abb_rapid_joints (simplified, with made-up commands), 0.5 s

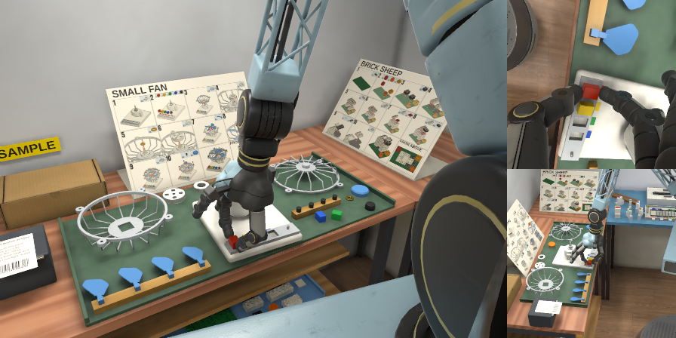R joints 11 40 14 127 5 7 -27, 590 52 62, 11 16 -98, 92 35 16, 20, tips 0 -24 176, 30 100 174, 0 20 178, -30 100 173. Torso joints 571. Camera -49 235 566, 84 -29 -46, -32 -95 1
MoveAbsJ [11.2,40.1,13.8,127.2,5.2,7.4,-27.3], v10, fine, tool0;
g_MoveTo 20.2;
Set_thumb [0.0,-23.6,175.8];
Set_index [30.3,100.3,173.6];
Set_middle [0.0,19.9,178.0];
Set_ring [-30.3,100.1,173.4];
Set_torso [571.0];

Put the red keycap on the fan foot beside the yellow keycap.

MoveAbsJ [11.3,40.0,13.8,127.2,5.2,7.5,-27.3], v10, fine, tool0;
g_MoveTo 24.0;
Set_thumb [0.0,-25.8,176.1];
Set_index [30.3,100.8,173.5];
Set_middle [0.0,21.7,178.4];
Set_ring [-30.3,100.2,173.3];
